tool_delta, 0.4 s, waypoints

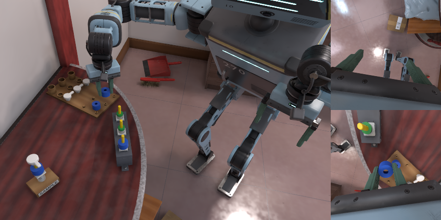R -173 677 767, 0 100 0, -90 0 -44, 32. L 349 507 465, 0 100 0, -77 0 63, 110. Base. Camera 805, 6 70 71, 100 -9 0

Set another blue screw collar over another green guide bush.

R548499487500500412496 L500500500 B500500500
